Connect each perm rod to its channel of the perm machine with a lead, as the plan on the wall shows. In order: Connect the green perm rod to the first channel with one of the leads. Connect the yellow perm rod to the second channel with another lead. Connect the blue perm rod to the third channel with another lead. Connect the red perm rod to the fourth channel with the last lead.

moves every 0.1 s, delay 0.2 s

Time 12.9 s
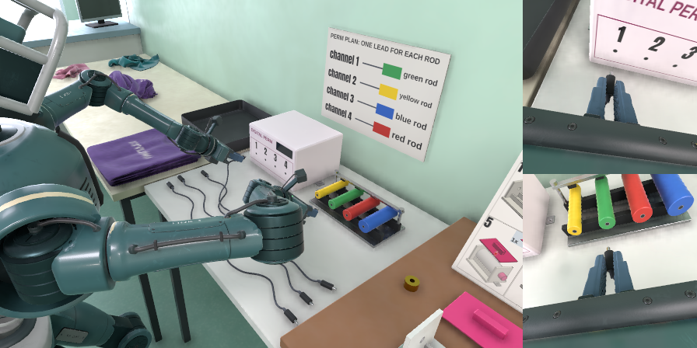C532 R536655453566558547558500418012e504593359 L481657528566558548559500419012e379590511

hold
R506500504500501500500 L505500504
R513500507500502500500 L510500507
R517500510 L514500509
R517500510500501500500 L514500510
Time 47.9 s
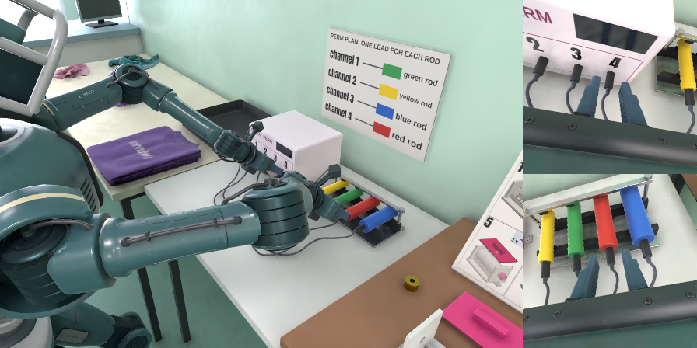C532 R551648444564564543556500417038e504581354 L510649500563564545558500419028e412580494

R480468469 L464468491e472473510
R483475474 L469474493
R490486485 L482486496
hold
hold
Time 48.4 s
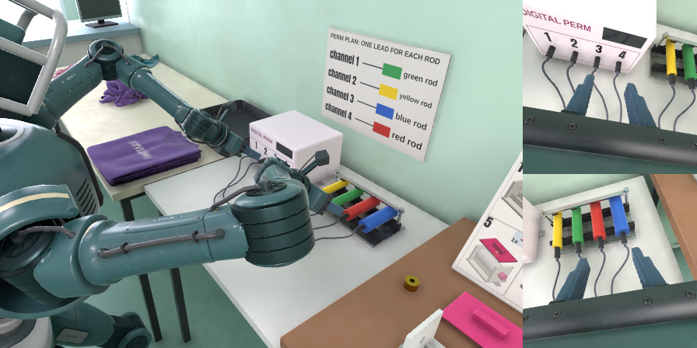C532 R540631429564564543556500417060e503571335 L492632494563563545558500419049e397566501

hold
hold
hold
R500500500 L500500500
hold
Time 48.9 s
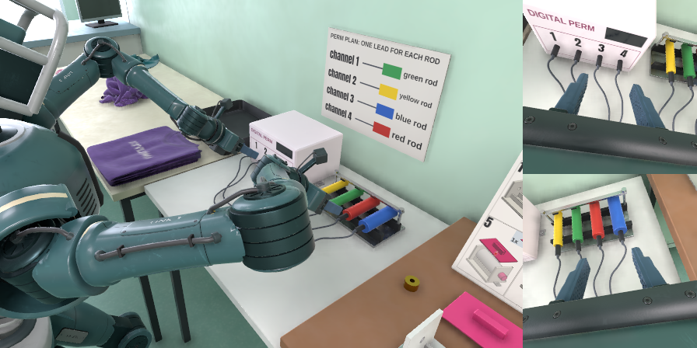C532 R540630428564564543556500417060e503570334 L490631494563564545559500419060e395566501

hold
hold
hold
hold
hold
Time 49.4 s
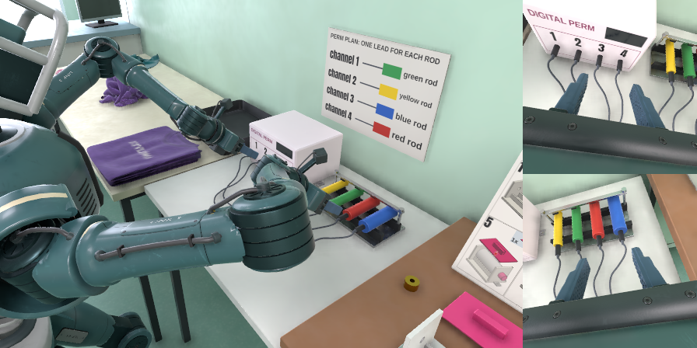C532 R540630428564564543556500417060e503570334 L490631494563564545559500419060e395566501

done
